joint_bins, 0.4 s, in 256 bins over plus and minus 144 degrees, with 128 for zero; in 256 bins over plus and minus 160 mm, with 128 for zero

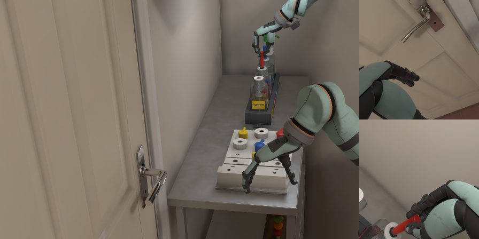R joints 47 115 -73 123 54 -33 84, 391 -479 199, 11 0 -99, 96 -25 11, 2, tips 12 31 104, 21 46 106, 5 45 105. L joints 27 27 2 114 65 -127 64, 490 292 191, 0 1 -100, -100 -9 0, 81, tips 13 10 103, 18 -89 104, 3 -89 105. Torso joints 339. Base. Camera 649 1265 828, 2 -90 -44, -100 2 -7

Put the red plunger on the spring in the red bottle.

127 127 127 127 125 128 130 0 129 128 128 127 127 127 128 129 129 128 128 128 128 128 128 128 255 128 128 128 128 128 128 128 128 128 128 128 128 128
